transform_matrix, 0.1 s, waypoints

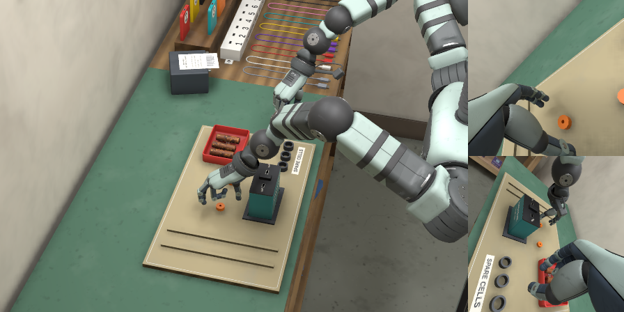R 463 -197 998, -1 0 -100, 58 81 0, 13, tips 12 22 104, 13 57 106, 6 37 62, -8 34 55. L 579 43 903, 0 0 -100, -94 -34 0, 72, tips 13 3 105, 20 -82 105, 5 -81 105, -8 -34 55. Base. Camera 265 1357 2236, 16 -73 -66, -97 -23 2
right matrix: -0.813 0.582 -0.008 0.463 0.582 0.813 0.004 -0.197 0.008 -0.001 -1.000 0.998; gripper: 0.013; thumb: 0.012 0.022 0.104; index: 0.013 0.057 0.106; middle: 0.006 0.037 0.062; ring: -0.008 0.034 0.055
left matrix: 0.338 -0.941 0.005 0.579 -0.941 -0.338 -0.004 0.043 0.006 -0.003 -1.000 0.903; gripper: 0.072; thumb: 0.013 0.003 0.105; index: 0.020 -0.082 0.105; middle: 0.005 -0.081 0.105; ring: -0.008 -0.034 0.055
base: 0.000 0.000 0.000

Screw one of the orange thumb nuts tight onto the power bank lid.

right matrix: -0.819 0.574 -0.003 0.463 0.574 0.819 0.004 -0.197 0.004 0.002 -1.000 0.998; thumb: 0.013 0.023 0.104; index: 0.013 0.057 0.105; middle: 0.006 0.036 0.062; ring: -0.008 0.034 0.054
left matrix: 0.338 -0.941 0.004 0.580 -0.941 -0.338 -0.004 0.043 0.005 -0.002 -1.000 0.899; gripper: 0.063; thumb: 0.013 -0.002 0.105; index: 0.020 -0.076 0.105; middle: 0.005 -0.075 0.105; ring: -0.008 -0.034 0.054
base: 0.001 0.001 0.000
